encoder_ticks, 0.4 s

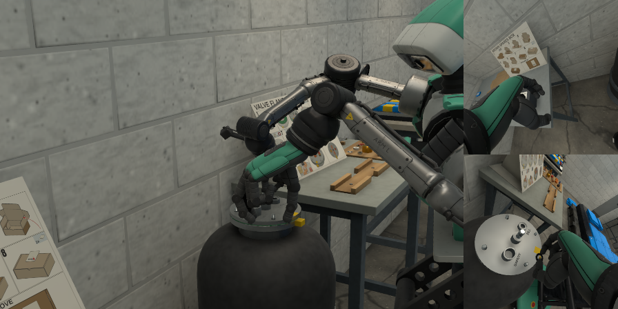R joints 114 11 -115 82 -74 109 -6, 467 -86 98, 0 -1 -100, -34 -94 1, 7, tips 18 31 107, 18 61 108, 6 45 63, -10 43 56, -22 42 51. L joints 135 114 -96 137 81 -90 31, 339 399 232, 0 -1 -100, -99 -17 1, 44, tips 15 -17 125, 24 -76 125, 6 -77 125, -10 -40 66, -22 -39 60. Torso joints 252. Base. Camera 95 1229 567, 34 -91 -26, -94 -34 -3
3340,2177,738,2985,1211,3288,1980,7,18,31,107,18,61,108,6,45,63,-10,43,56,-22,42,51,3585,3343,956,3607,2974,1024,2406,44,15,-17,125,24,-76,125,6,-77,125,-10,-40,66,-22,-39,60,252,0,0,2048

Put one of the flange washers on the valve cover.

3286,2160,715,2967,1180,3244,1992,0,17,35,105,19,55,106,6,45,63,-10,43,55,-21,41,51,3585,3344,957,3608,2974,1024,2406,44,15,-17,125,24,-76,125,6,-77,125,-10,-40,67,-21,-40,59,252,0,0,2048
